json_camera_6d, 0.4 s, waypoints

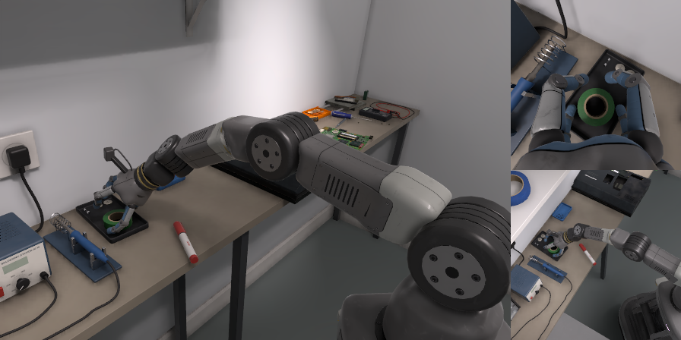R -331 80 878, -77 47 43, 55 18 81, 68, tips 0 -23 123, 26 0 123, 0 58 123, -58 0 123. Camera 545, 6 -89 -46
{"arm": {"position": [-0.331, 0.080, 0.878], "rotation": [-0.307, -0.865, 0.396, 0.555, 0.175, 0.813], "gripper": 0.068, "thumb": [0.000, -0.023, 0.123], "index": [0.026, 0.000, 0.123], "middle": [0.000, 0.058, 0.123], "ring": [-0.058, 0.000, 0.123]}}

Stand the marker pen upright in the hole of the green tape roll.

{"arm": {"position": [-0.328, 0.075, 0.875], "rotation": [-0.307, -0.866, 0.396, 0.555, 0.175, 0.814], "gripper": 0.067, "thumb": [0.000, -0.027, 0.123], "index": [0.027, 0.000, 0.123], "middle": [0.000, 0.052, 0.123], "ring": [-0.052, 0.000, 0.123]}}
